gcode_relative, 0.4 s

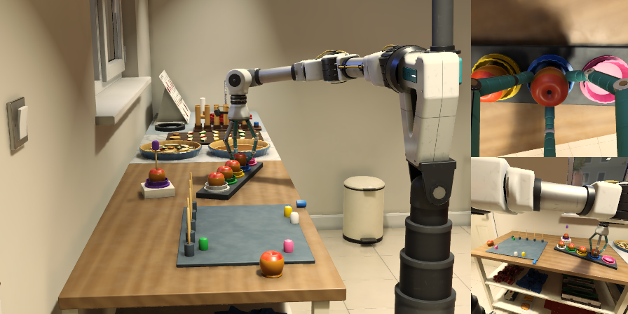R 485 -673 862, 0 5 -100, -74 -67 -3, 50, tips 0 -32 199, 28 16 199, -27 16 199. Base. Camera 571 1597 1379, -3 -98 -22, -100 3 -1

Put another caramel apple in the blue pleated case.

G91 G1 X0.2 Y0.6 Z-1.0 A0.0 B0.0 C0.0 S56.5
M100 (thumb) 0.0 -9.5 1.3
M100 (index) 10.8 6.7 2.4
M100 (middle) -11.1 6.6 2.4
